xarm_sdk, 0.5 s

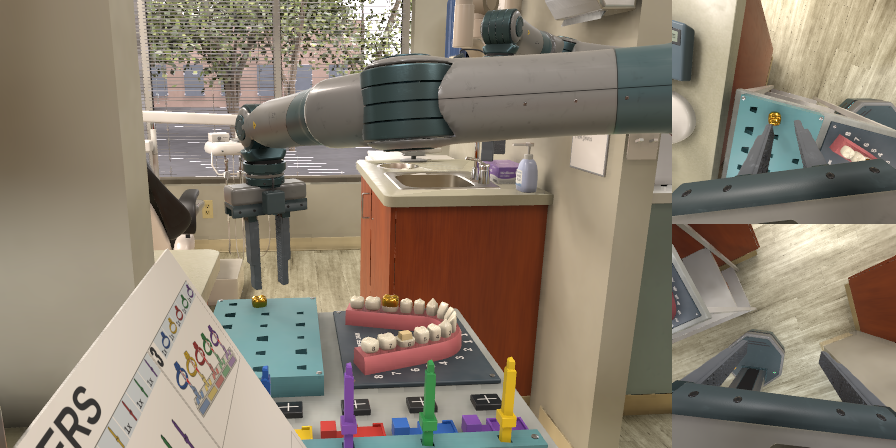R 477 -213 228, 0 0 -100, 0 -100 0, 128. L 749 276 48, -1 -1 -100, -59 -81 1, 37. Base. Camera 246 1055 374, 42 -87 -24, -90 -44 0
right.set_servo_cartesian([476.8, -213.2, 227.7, 180.0, 0.1, 0.0])
right.set_gripper_position(850)
left.set_servo_cartesian([749.3, 275.8, 48.5, 179.1, 0.4, -36.4])
left.set_gripper_position(247)
base.move(0.0, 0.0, 0.0)

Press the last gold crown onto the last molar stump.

right.set_servo_cartesian([476.4, -213.2, 227.8, 180.0, 0.1, 0.0])
left.set_servo_cartesian([767.5, 282.5, 32.6, 179.7, 0.2, -44.9])
